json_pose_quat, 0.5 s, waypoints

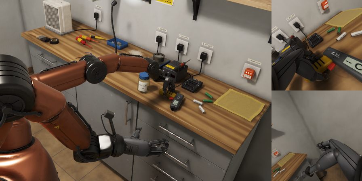R 511 1 1098, 61 74 -28, 77 -63 1, 81, tips 13 -11 103, 17 86 105, 4 89 105, -11 90 102. L 689 506 902, 22 -21 -95, -69 -72 0, 52, tips 13 -6 105, 18 -72 106, 3 -70 106, -10 -69 102. Camera 373 -574 1668, 11 82 -57, 99 -9 6
{"right": {"position": [0.511, 0.001, 1.098], "rotation": [0.253, -0.722, -0.346, -0.544], "gripper": 0.081, "thumb": [0.013, -0.011, 0.103], "index": [0.017, 0.086, 0.105], "middle": [0.004, 0.089, 0.105], "ring": [-0.011, 0.090, 0.102]}, "left": {"position": [0.689, 0.506, 0.902], "rotation": [0.056, 0.916, -0.370, 0.143], "gripper": 0.052, "thumb": [0.013, -0.006, 0.105], "index": [0.018, -0.072, 0.106], "middle": [0.003, -0.070, 0.106], "ring": [-0.010, -0.069, 0.102]}}

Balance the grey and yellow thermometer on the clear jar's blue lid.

{"right": {"position": [0.511, 0.002, 1.098], "thumb": [0.013, -0.012, 0.102], "index": [0.017, 0.089, 0.105]}, "left": {"position": [0.689, 0.506, 0.898], "gripper": 0.036, "thumb": [0.013, -0.014, 0.105], "index": [0.018, -0.063, 0.106], "middle": [0.003, -0.059, 0.106], "ring": [-0.010, -0.060, 0.102]}}
